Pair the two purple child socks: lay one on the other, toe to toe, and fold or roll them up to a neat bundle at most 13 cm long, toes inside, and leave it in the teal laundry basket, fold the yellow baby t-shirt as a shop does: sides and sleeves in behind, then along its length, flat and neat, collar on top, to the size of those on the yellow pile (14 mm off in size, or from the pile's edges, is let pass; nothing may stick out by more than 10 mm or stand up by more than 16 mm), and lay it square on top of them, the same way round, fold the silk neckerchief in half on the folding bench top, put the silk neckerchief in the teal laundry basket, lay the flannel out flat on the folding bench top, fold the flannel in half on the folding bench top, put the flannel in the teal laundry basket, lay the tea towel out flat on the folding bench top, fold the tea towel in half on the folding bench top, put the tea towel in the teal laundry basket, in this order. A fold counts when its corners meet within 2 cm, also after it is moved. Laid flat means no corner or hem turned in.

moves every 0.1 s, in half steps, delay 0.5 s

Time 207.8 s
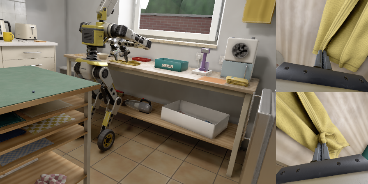C516 R479578800532591527583459538003e524527749 L447583844518594529450534420002e366519840

R492494496491498511500 L500504500493500504500
R489494496489498515506 L500504500491500505510
R490496495489496515500 L499504498490500506505
R491498492488496513500 L497502497487500509512
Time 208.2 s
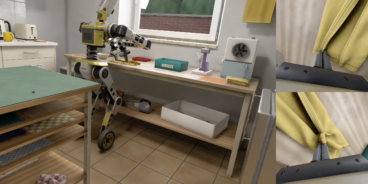C516 R479578800533591527583459538004e524526749 L447583844518594528450534420002e367519840

R492498491488494513500 L495504494485500510500
R492498488490492513500 L494504492485500510508
R494500487490492513500 L494500492487500509500
R494500487492490512500 L494500492488500508500
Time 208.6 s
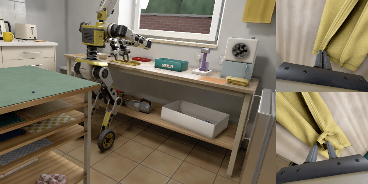C516 R477577799523595521585470542030e525526748 L447583844515596523449528419012e368518840

R495500491493490511500 L495498491490500506500
R498500491494490508504 L495496491490500506504
R500494494494490505500 L496496493491500505500
R502486499496490501512 L496494493493500504505
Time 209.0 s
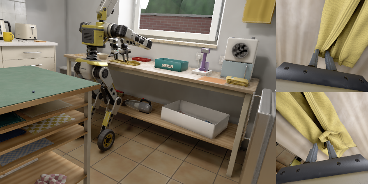C516 R476577797513598514586482549030e526526746 L446583843508599513447515416022e370518840

R504476499497490500500 L498490494495500504500
R504468499496492501508 L499484498497500503509
R507464499496492501500 L502476499497500503500
R506464500497490500509 L500468500497500503510
